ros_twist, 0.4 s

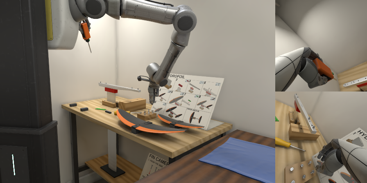R 477 -455 101, 5 0 -100, 100 4 5, 19, tips 16 33 134, 26 69 135, 7 69 135, -11 44 71. L 637 30 553, 38 -9 -92, -82 43 -39, 36, tips 14 -23 134, 25 -74 135, 7 -75 135, -11 -68 131. Base. Camera -829 -554 391, 97 14 -17, 15 -99 0

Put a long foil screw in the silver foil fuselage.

right_twist: {linear: {x: 0.000, y: 0.002, z: -0.002}, angular: {x: 0.00, y: 0.00, z: 0.00}}
right_gripper: {position: 0.021}
right_thumb: {thumb_x: 0.000, thumb_y: 0.000, thumb_z: 0.000}
right_index: {index_x: 0.000, index_y: 0.000, index_z: 0.000}
right_middle: {middle_x: 0.000, middle_y: 0.000, middle_z: 0.000}
right_ring: {ring_x: 0.000, ring_y: 0.000, ring_z: 0.000}
left_twist: {linear: {x: 0.000, y: 0.001, z: 0.000}, angular: {x: 0.00, y: 0.00, z: 0.00}}
left_gripper: {position: 0.021}
left_thumb: {thumb_x: 0.000, thumb_y: 0.000, thumb_z: 0.000}
left_index: {index_x: 0.000, index_y: 0.000, index_z: 0.000}
left_middle: {middle_x: 0.000, middle_y: 0.000, middle_z: 0.000}
left_ring: {ring_x: 0.000, ring_y: 0.000, ring_z: 0.000}
cmd_vel: {linear: {x: 0.000, y: 0.000}, angular: {z: 0.000}}
